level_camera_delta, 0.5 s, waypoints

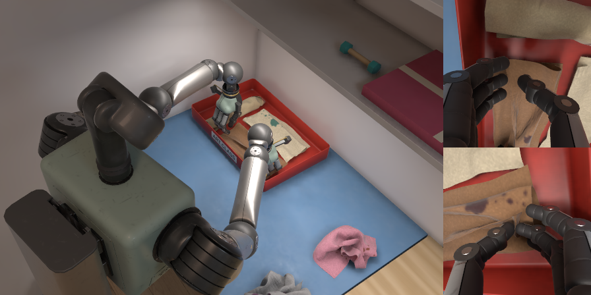R 162 1308 1163, 17 92 34, 45 23 -86, 0, tips 0 -12 146, 23 19 146, 0 6 144, -23 20 146. L 32 1292 1338, -3 100 -3, 78 4 62, 11, tips 0 10 145, 23 -18 147, 0 -19 147, -23 -20 146. Base. Camera 1349, 0 73 69, 100 -1 0

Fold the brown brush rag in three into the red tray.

R498500499t500504499i500500500m500493497r500500500 L491477494500500500499t500500500i500500500m500500500r500499500 B500500500
